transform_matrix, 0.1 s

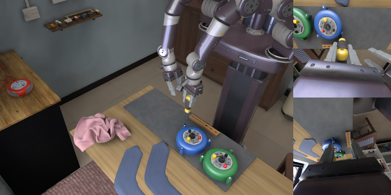R 360 -129 165, -1 45 -89, -100 0 1, 52. L 427 -2 214, 1 -1 -100, -16 -99 1, 32. Base. Camera 1125 474 976, -50 -55 -67, -74 67 0
right matrix: -0.008 -1.000 -0.008 0.360 -0.893 0.004 0.449 -0.129 -0.449 0.011 -0.893 0.165; gripper: 0.052
left matrix: 0.987 -0.164 0.006 0.427 -0.164 -0.987 -0.007 -0.002 0.007 0.006 -1.000 0.214; gripper: 0.032
base: 0.000 0.000 0.000

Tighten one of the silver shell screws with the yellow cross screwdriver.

right matrix: -0.008 -1.000 -0.008 0.361 -0.893 0.004 0.449 -0.130 -0.449 0.011 -0.893 0.165
left matrix: 0.996 -0.094 0.006 0.427 -0.094 -0.996 -0.006 -0.001 0.006 0.005 -1.000 0.217; gripper: 0.015
